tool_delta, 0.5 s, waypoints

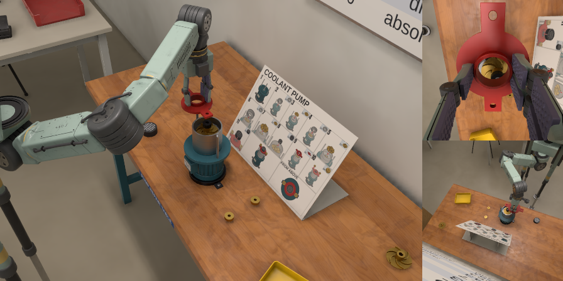R -42 775 1023, 0 100 0, 87 0 50, 46. Base. Camera 1809, 0 68 73, 100 0 0

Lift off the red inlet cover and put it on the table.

R681463560500500500491 B500500500
